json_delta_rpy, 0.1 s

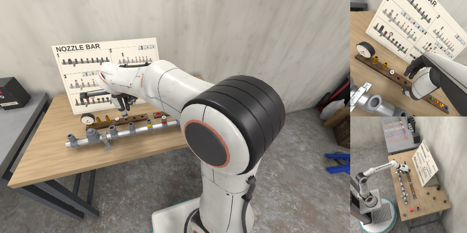R 615 227 102, 0 -2 -100, 100 -1 0, 34, tips 21 39 176, 34 94 178, 9 95 178, -14 57 94, -30 55 84. Base. Camera 20 134 597, 69 -20 -70, -28 -96 0

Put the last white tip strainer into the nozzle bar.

{"arm": {"position": {"x": 8.9, "y": 16.1, "z": -11.0}, "rotation": {"roll": 0.1, "pitch": 0.2, "yaw": 0.0}}}
